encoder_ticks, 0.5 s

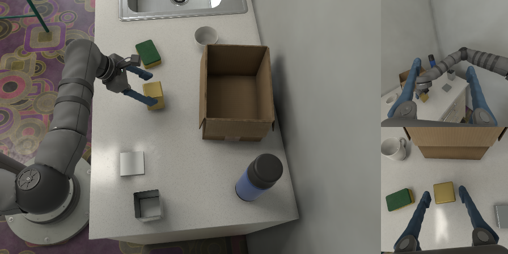R joints 99 31 -102 97 -147 93 59, 671 -153 96, 55 -15 -82, -26 -97 0, 79. L joints 85 36 -45 144 -139 66 17, 358 -60 446, 42 -91 -7, -87 -38 -32, 124. Camera 565 -630 941, 18 33 -93, 89 -45 1
3170,2397,886,3154,381,3103,2722,79,3015,2459,1535,3684,467,2801,2244,124

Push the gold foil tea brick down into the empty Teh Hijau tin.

3156,2395,886,3141,374,3088,2724,79,3014,2459,1535,3684,468,2801,2243,124
